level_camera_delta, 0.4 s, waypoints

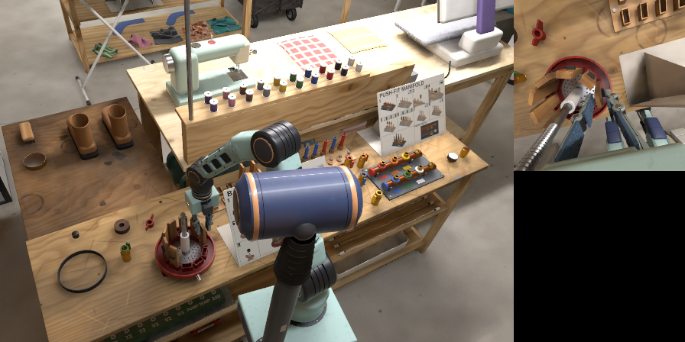R -86 1227 887, 1 100 0, 88 -1 48, 26. Base. Camera 1378, 6 72 69, 100 -8 0

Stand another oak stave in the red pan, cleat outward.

R497442522 B500500500
